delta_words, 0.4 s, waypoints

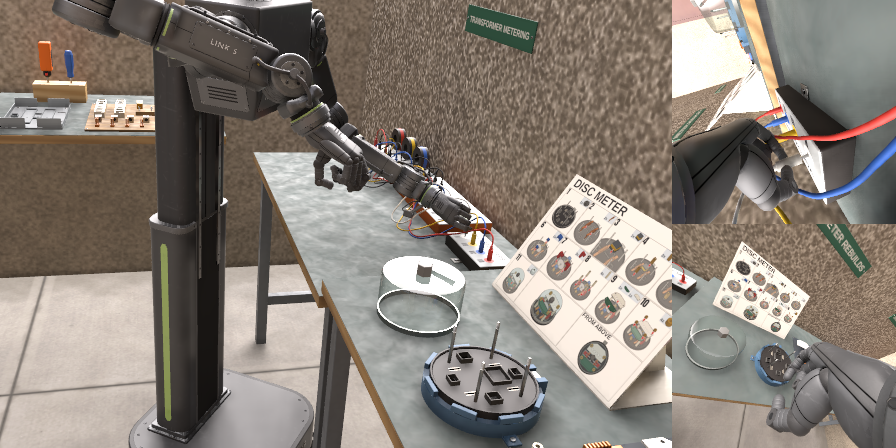R 38 379 991, 0 100 0, 98 0 -19, 12, tips 14 22 91, 14 57 92, 5 37 62, -8 34 55, -18 33 50. L 412 666 1557, 88 45 13, -17 5 98, 2, tips 14 -28 90, 16 -47 92, 6 -38 52, -9 -36 47, -19 -35 42. Base. Camera 731, 3 40 91, 100 -8 0

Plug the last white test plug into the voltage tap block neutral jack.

R right 0 close 1t500499500i501500500m500500500r500500500l500500500 L down 7 away 1 tipnear 1 close 1t502484492i503516489m500501501r500500500l500500501 B500500500
